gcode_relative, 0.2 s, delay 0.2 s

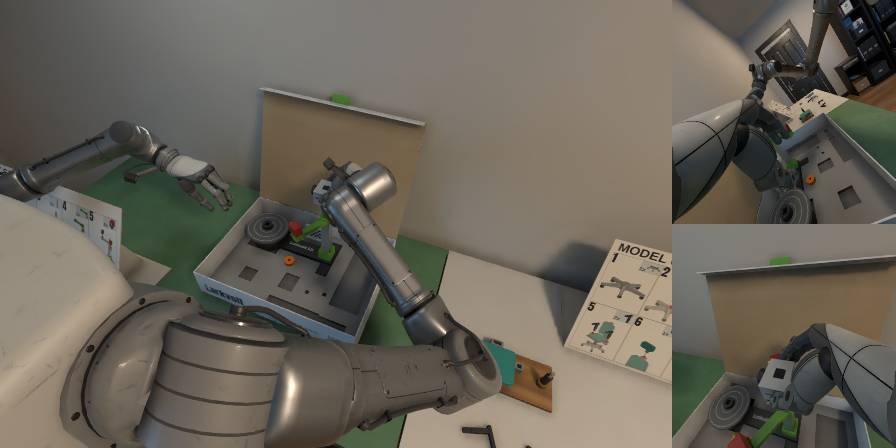R 637 -96 1107, 2 64 -77, 100 -1 2, 46, tips 13 19 134, 26 81 135, 7 82 135, -11 47 60. L 513 159 1063, 2 -50 -87, -3 87 -50, 50, tips 13 -18 134, 25 -84 135, 7 -84 135, -11 -43 72. Base. Camera 19 -368 1678, 65 26 -72, 39 -92 2

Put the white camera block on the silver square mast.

T1 G91 G1 X0.9 Y0.2 Z-4.2 A0.5 B0.4 C0.0 S31.3
T2 G91 G1 X0.0 Y0.0 Z0.0 A0.0 B0.0 C0.0 S49.3
